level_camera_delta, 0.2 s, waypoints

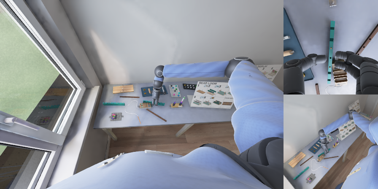R 129 797 525, 0 100 0, -17 0 -99, 23, tips 0 -23 159, 15 22 160, -15 22 160. Camera 849, 0 79 61, 100 0 0

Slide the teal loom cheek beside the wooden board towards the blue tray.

R500517500500500501501t500499500i500501500m500501500
